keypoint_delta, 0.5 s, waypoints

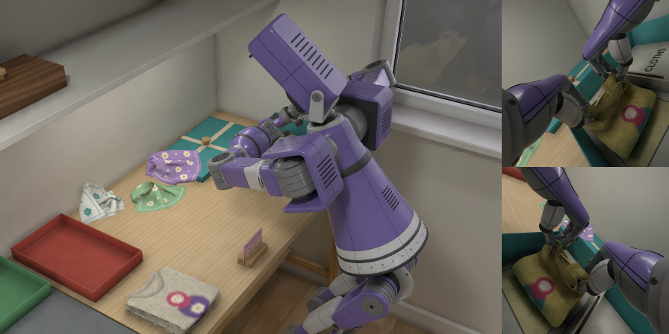R 51 1201 1945, -14 99 1, -99 -14 9, 4, tips 17 33 125, 22 52 126, 7 52 127, -12 47 122. L 0 1200 1864, -7 99 12, 54 14 -83, 0, tips 18 -34 124, 22 -49 125, 8 -48 125, -12 -47 122. Base. Camera 1281, 0 55 83, 100 0 0

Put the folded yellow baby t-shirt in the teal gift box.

R501509498501501501510503500t502536484i497478489m498487493r500500500 L503510500502500497502501497t501467484i497518491m497510494r500500500 B500500500
